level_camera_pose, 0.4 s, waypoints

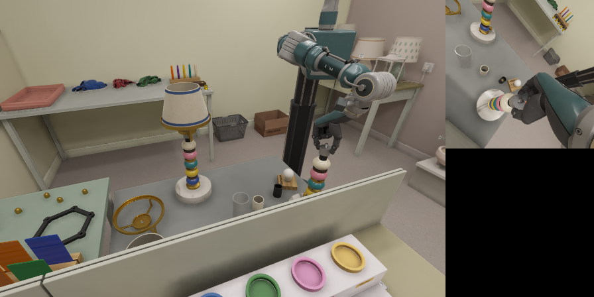R 321 362 594, 9 99 -13, -53 16 83, 19, tips 13 23 124, 14 69 126, 7 45 62, -10 42 56, -22 42 51. Base. Camera 659, -1 52 86, 100 1 0
R580591399509599487447516583019t500500500i500500500m500500500r500500500l500500500 B500500500

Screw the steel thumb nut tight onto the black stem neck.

R580591399507599486459516590028t502492500i500508500m500499505r500500503l501498504
